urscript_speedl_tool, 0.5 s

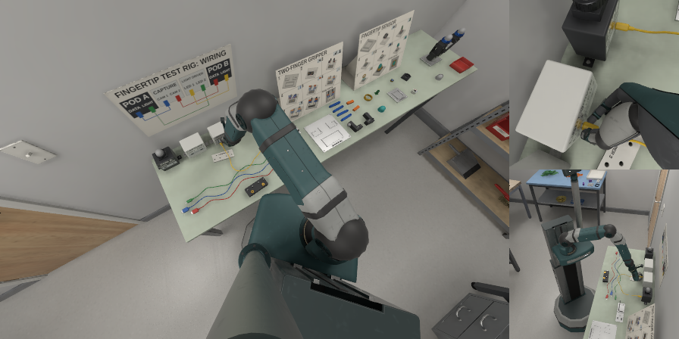R -183 853 492, -78 61 16, 62 70 35, 3, tips 15 36 124, 17 62 126, 7 45 63. Base. Camera 894, 0 93 36, 100 0 0

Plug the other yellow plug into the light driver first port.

speedl(in_tool([-0.005, 0.000, -0.003, 0.00, 0.00, 0.00]), a=5)
rq_move(233)
set_thumb([0.001, -0.009, 0.001])
set_index([-0.001, 0.002, -0.002])
set_middle([0.000, -0.004, 0.010])
set_base([0.000, 0.000, 0.000])
